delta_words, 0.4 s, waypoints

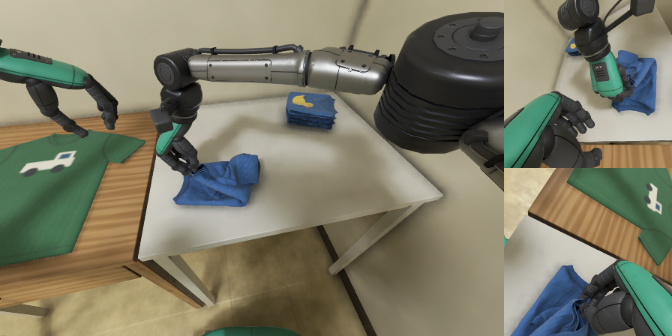R -138 337 304, 37 93 -2, -93 37 1, 0, tips 15 44 122, 22 56 126, 4 52 124, -13 49 122, -28 51 109. L -298 214 302, 0 100 0, -78 0 -62, 29, tips 15 -25 124, 21 -69 126, 4 -69 126, -13 -70 121, -28 -71 110. Base. Head 0 34. Camera 405, 0 74 67, 100 0 0

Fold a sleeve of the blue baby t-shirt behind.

R left 10 down 18 near 1 tipright 2t502515493i498486495m500497499r500500500l500500500 L right 0 close 1t500500500i500500500m500500500r500500500l500500500 B500500500
